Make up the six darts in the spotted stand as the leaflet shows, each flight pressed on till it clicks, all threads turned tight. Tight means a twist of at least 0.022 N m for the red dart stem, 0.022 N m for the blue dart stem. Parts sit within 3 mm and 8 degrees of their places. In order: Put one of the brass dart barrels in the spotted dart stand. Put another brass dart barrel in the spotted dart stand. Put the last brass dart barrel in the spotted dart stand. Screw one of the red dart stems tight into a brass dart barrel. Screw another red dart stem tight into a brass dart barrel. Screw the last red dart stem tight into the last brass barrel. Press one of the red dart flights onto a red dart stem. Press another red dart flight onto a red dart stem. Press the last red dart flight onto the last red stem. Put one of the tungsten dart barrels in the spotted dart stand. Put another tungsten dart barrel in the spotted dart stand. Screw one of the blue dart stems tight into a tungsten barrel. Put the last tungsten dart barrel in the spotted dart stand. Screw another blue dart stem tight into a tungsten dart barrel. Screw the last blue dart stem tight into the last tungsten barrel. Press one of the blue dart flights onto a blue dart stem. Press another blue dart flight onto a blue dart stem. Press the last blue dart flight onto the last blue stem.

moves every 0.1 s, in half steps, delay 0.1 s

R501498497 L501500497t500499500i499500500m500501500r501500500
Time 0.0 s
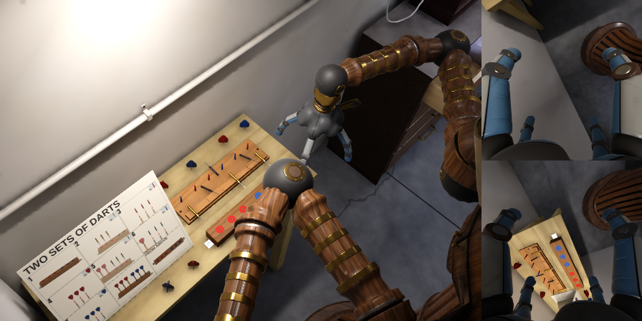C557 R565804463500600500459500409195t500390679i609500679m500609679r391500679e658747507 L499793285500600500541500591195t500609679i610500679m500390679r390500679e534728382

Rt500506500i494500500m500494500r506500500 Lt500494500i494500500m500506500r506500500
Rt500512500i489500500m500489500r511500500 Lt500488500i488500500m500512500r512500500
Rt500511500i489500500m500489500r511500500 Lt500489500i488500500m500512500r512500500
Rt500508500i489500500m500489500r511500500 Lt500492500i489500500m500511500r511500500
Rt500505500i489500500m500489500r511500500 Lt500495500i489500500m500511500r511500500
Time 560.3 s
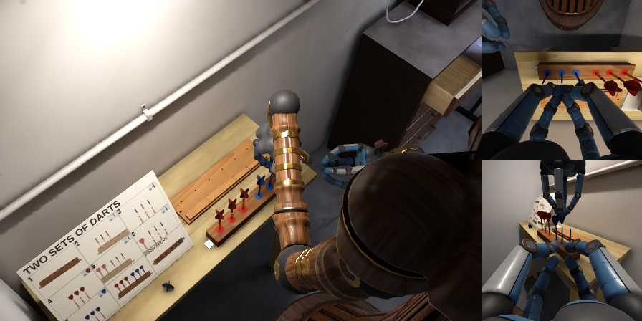C557 R580830457402502483489571570023t500479679i522500679m500522679r478500679e648766385 L536813449500600500499500400004t500512678i512500678m500489678r488500678e542762347

L499504497501504498500
L498510496501506498500
L498510496
L499506497500502500500
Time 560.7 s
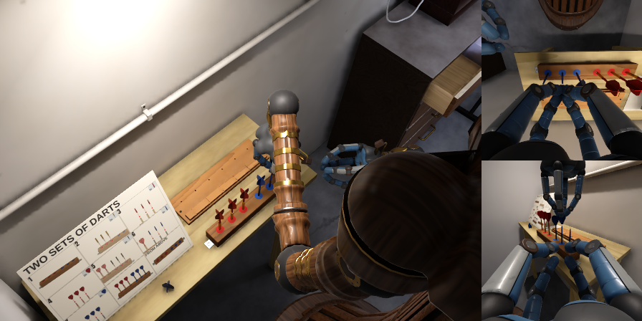C557 R580830457402502483489571570023t500479679i522500679m500522679r478500679e648766385 L536815449501600500497500400004t500512678i512500678m500489678r488500678e542762347

L501504498
L501504498
L501506496
L501506496
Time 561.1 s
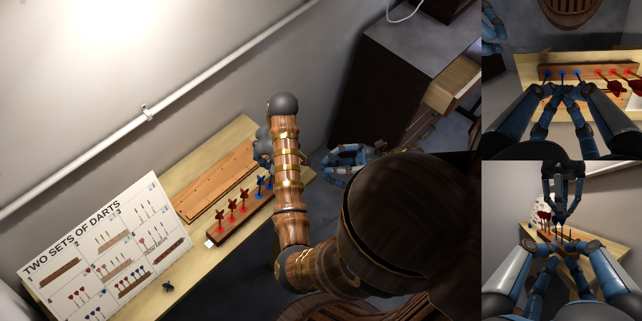C557 R580830457402502483489571570023t500479679i522500679m500522679r478500679e648766385 L536816450500600500496500400004t500512678i512500678m500489678r488501678e542762347

hold
hold
L499506497
L499510497
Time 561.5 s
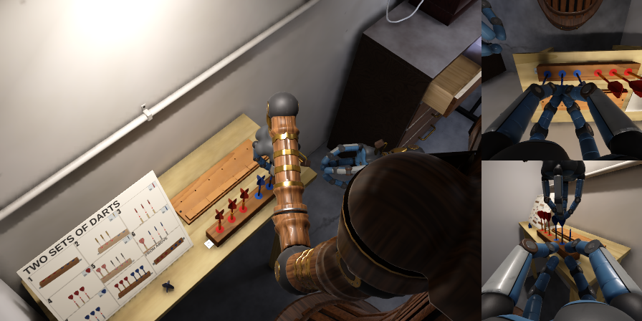C557 R580830457402502483489571570023t500479679i522500679m500522679r478500679e648766385 L536817449500600500496500400004t500512678i512500678m500489678r488501678e542762347

L501514496
L501516496
L501518496
L501512496
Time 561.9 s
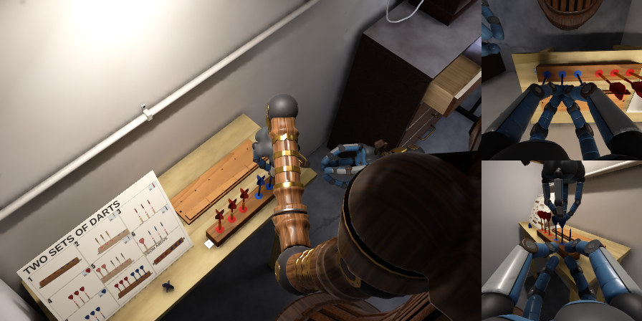C557 R580830457402502483489571570023t500479679i522500679m500522679r478500679e648766385 L536819450500600500496500400004t500512678i511500678m500489678r488501678e542762346

L501510496
hold
hold
L500504493t500493497i490500495m501511494r509500495
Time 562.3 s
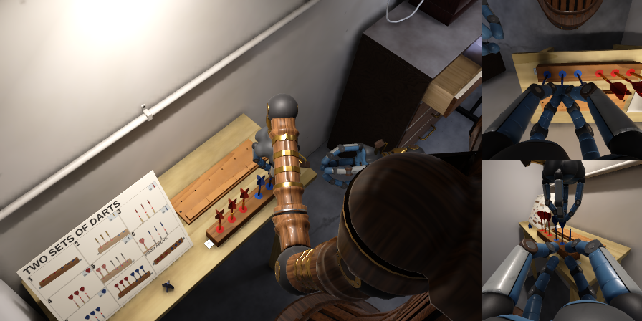C557 R580830456402502483489571570023t500479679i522500679m500522679r478500679e648766385 L536819450500600500496500400004t500512678i511500678m500489678r488501678e542762347

L500500493t500498499i496500498m500504498r503500498
L501500496t500501500i501500500m500499500r499500500
Lm500499500
L501500496t500502500i502500500m500498500r499500500
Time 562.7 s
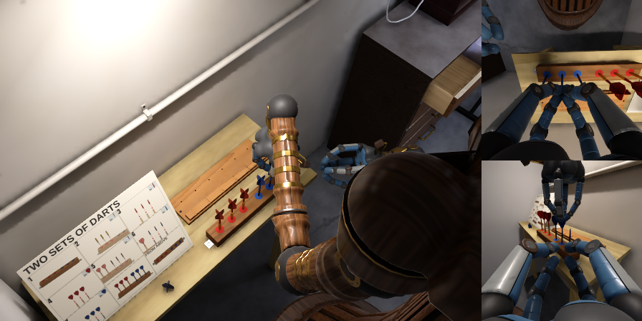C557 R580830457402502483489571570023t500479679i522500679m500522679r478500679e648766385 L536818450500600500496500400006t500513679i513500679m500487678r487501678e542762346

Lt500503500i502500500m500498500r498500500
Lt500506500i507500500m500494500r494500500
Lt500509500i512500500m500489500r488500500
Li509500500m500491501r491500501
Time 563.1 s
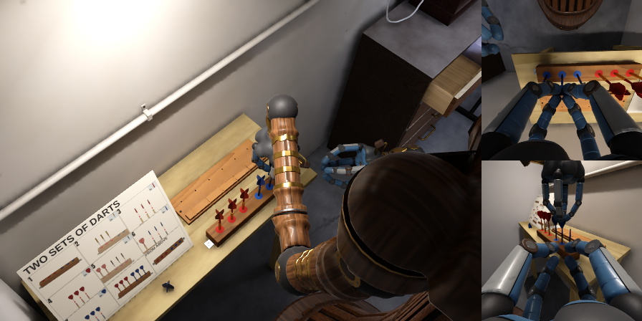C557 R580830457402502483489571570023t500479679i522500679m500522679r478500679e648766385 L536819449500600500496500400022t500522678i521500678m500480678r479501678e542762346

hold
L499496497t500498501i498500501m500501501r501499501
L501484498t500497499i497500499m500503499r502499499
L498470496502500501500t500494497i492500496m500508496r508500496
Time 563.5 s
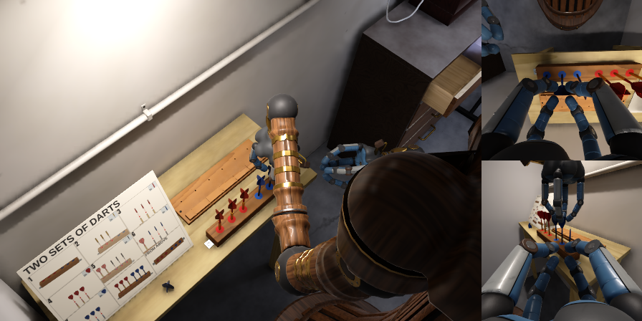C557 R580830457402502483489571570023t500479679i522500679m500522679r478500679e648766385 L536817449500600500496500400024t500521679i522500679m500478679r477500679e542762346

L480464476502496501500t500499499i499500499m500501499r501500499
L460468453500490500500t500497499i495500498m500504498r504500498
L440476429500486500500t500494498i492500497m500508497r508500497
L424482413500482500500t500492497i489500495m500511495r511500495
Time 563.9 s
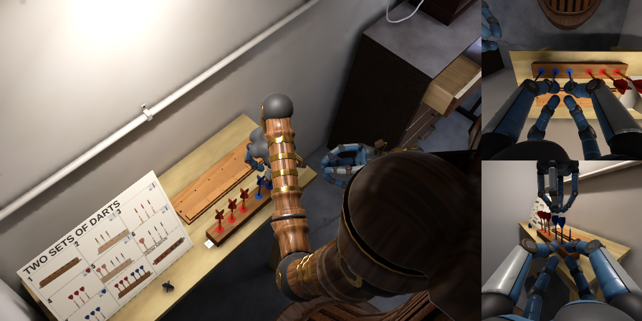C557 R580830457402501483489571570023t500479679i522500679m500522679r478500679e648766385 L528811441500600501503501400012t500516676i516500675m500484676r484500675e544764340

L420490405498480499500
L418494404497482501500t500507504i509500505m500491505r492500505
L418498407499482502500
L418500407499480502500m500492504
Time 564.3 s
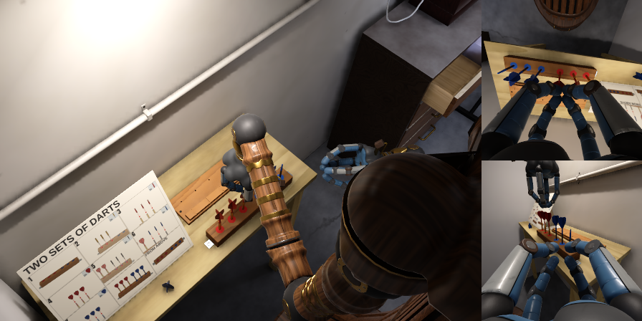C557 R580830456402502483489571570023t500479679i522500679m500522679r478500679e648766385 L509809421501600502517501401017t500519678i518500678m500482678r482500678e548766327

L418500404497480501500
L418500404497480501500t500501500
L418500404499480502500
L417502406499482502500
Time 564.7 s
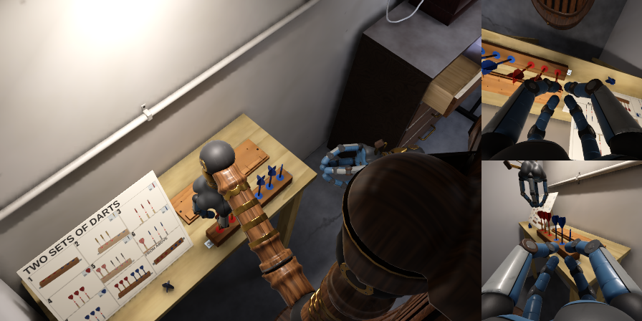C557 R580830457402502483489571570023t500479679i522500679m500522679r478500679e648766385 L491809401501600501531501405022t500521679i521500679m500479679r480500679e551767320

L418508407497482501500
L422518409497480501500
L429542417499480502500
L438564425499480502500
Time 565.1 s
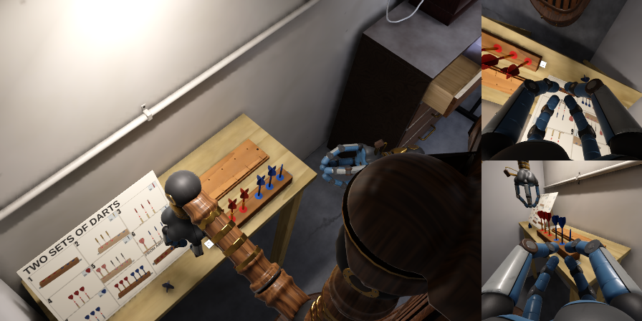C557 R580830456402502483489571570023t500479679i522500679m500522679r478500679e648766385 L474814382501600501545501411022t500521679i521500679m500479679r480500679e551767317

L444576434498480503500
L449580440498482503500
L463572452499486502500
L472558466501490503500
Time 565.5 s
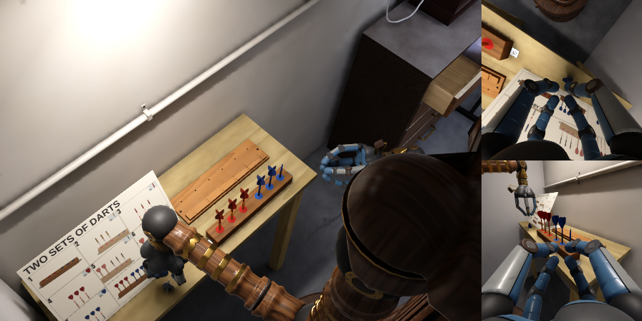C557 R580830456402502483489571570023t500479679i522500679m500522679r478500679e648766385 L462831370501600500556499417022t500521679i521500679m500479679r480500679e551767316

L485540483
L497526493
L503512499
hold
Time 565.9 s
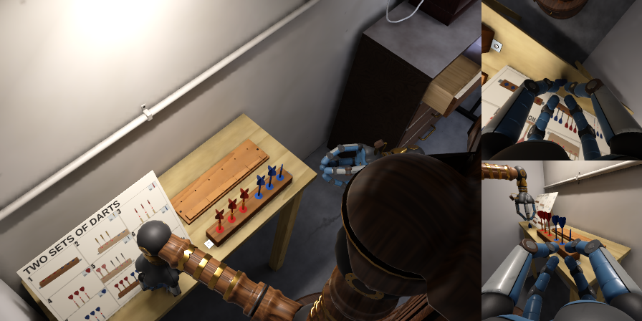C557 R580830456402502483489571570023t500479679i522500679m500522679r478500679e648766385 L460837367500600500558500419022t500521679i521500679m500479679r480500679e551767316

hold
hold
L502512501500498500500
L501524503
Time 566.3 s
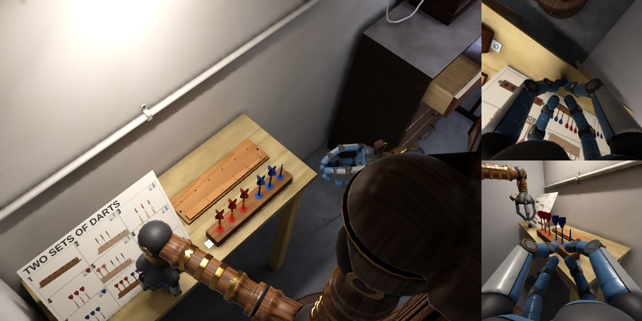C557 R580830456402502483489571570023t500479679i522500679m500522679r478500679e648766385 L460838368500600500558500419022t500521679i521500679m500479679r480500679e551767316

L501534503500498500500
L502538501
L501532498
L501522498
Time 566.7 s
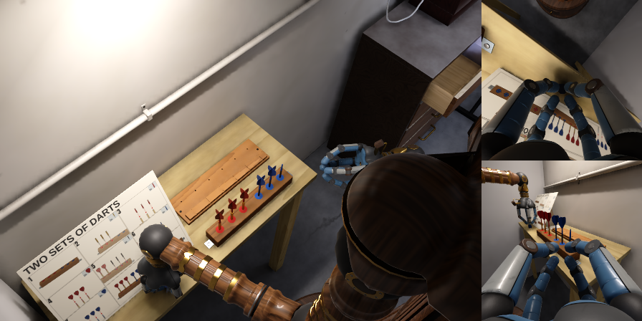C557 R580830456402502483489571570023t500479679i522500679m500522679r478500679e648766385 L460846368500600500559500419022t500521679i521500679m500479679r480500679e550767317

L501510498
hold
hold
Lt500495500i495500500m500505500r505500500
hold
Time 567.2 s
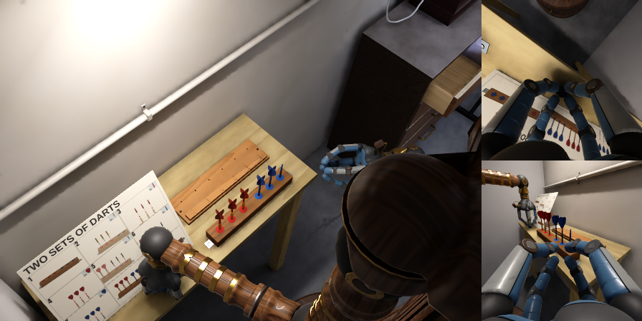C557 R580830456402502483489571570023t500479679i522500679m500522679r478500679e648766385 L460848368500600500559500419022t500521679i521500679m500479679r480500679e550767317

Lt500495500i494500500m500506500r506500500
Lt500495500i494500500m500506500r506500500
Lt500495500i494500500m500506500r506500500
Lt500494499i494500499m500506499r506500499
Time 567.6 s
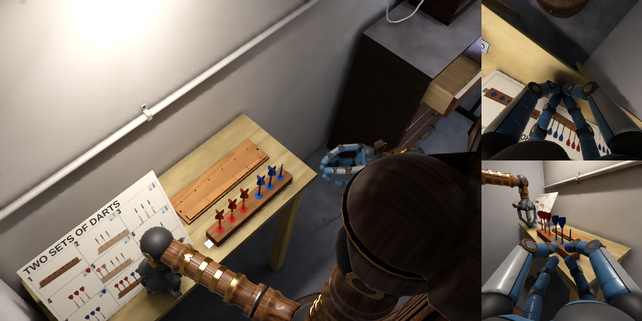C557 R580830456402502483489571570023t500479679i522500679m500522679r478500679e648766385 L460848368500600500559500419008t500514679i514500680m500486680r486500680e550767317

Lt500498498i496500497m500504497r504500497
Lt500495496i492500494m500509494r509500494
Li491500494
Li492500496m500508496
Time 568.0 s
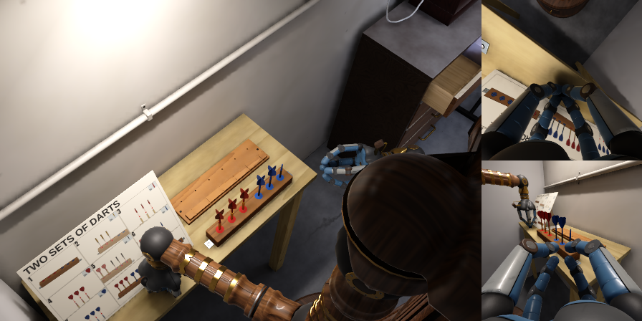C557 R580830456402502483489571570023t500479679i522500679m500522679r478500679e648766385 L460848368500600500559500419005t500513679i513500679m500488679r488500679e550767317

hold
hold
R490492493491496499500t500501500i499500500m500499500r501500500 L501486498
R474484485479490495500 L507470497501500498500
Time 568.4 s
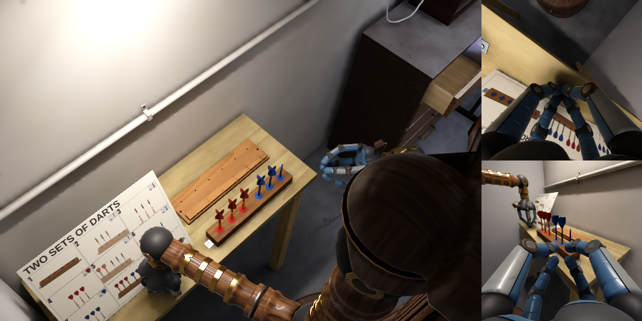C557 R579830456402502482489572569023t500479679i522500679m500522679r478500679e648766385 L460847368500600500559500419005t500513679i513500679m500488679r488500679e550767316

R448470474462482491500 L526460494512504494500
R426458463447476485500 L551456489524506490500
R411450456439472479500 L578458486537510485500
R409446452434472476500 L596460488548516480500
